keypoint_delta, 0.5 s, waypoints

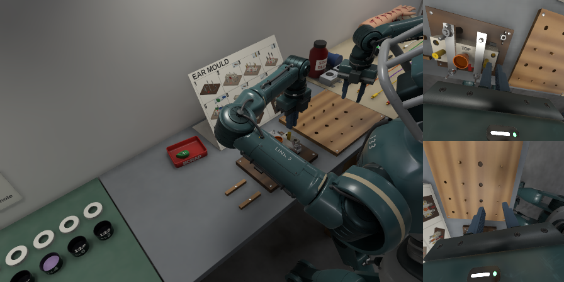R 421 615 842, 0 100 0, 82 0 -58, 38. L 202 642 754, 2 100 0, 80 -1 60, 10. Base. Camera 751, -7 67 73, 99 10 0

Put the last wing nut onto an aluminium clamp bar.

R500500500 L481555554503499504496500498 B500500500
